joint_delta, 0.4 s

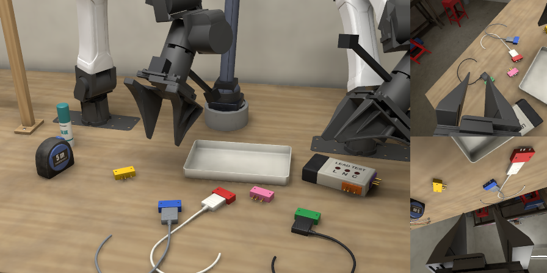R joints 61 6 104 56 130 72, 293 -41 109, 65 -16 -75, 27 96 2, 58. L joints -24 -35 145 37 45 104, 320 250 160, 63 -49 -60, -76 -53 -37, 36. Camera 1087 266 554, -85 -25 -47, -27 96 -2

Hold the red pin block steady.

R557718265612497688500
